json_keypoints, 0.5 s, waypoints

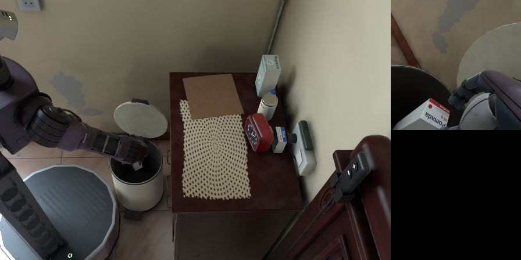R 412 -76 406, 14 6 -99, 39 91 11, 33, tips 12 14 105, 20 59 105, 5 61 105, -8 36 47, -18 35 43. Camera -150 -827 1954, 45 34 -83, 67 -74 6
{"arm": {"points": [395.3, -82.4, 524.7, 402.0, -99.8, 403.3, 422.5, -51.5, 409.0], "thumb": [12.4, 14.4, 104.6], "index": [19.6, 59.0, 105.2], "middle": [5.2, 60.6, 105.0], "ring": [-8.2, 35.6, 47.2], "little": [-18.5, 35.0, 43.0]}}

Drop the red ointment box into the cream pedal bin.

{"arm": {"points": [395.7, -84.2, 528.4, 398.9, -105.8, 406.4, 422.9, -49.2, 412.7], "thumb": [12.6, 11.7, 104.5], "index": [19.6, 67.5, 105.2], "middle": [5.2, 67.3, 105.0], "ring": [-8.1, 34.1, 51.3], "little": [-18.6, 34.0, 46.8]}}
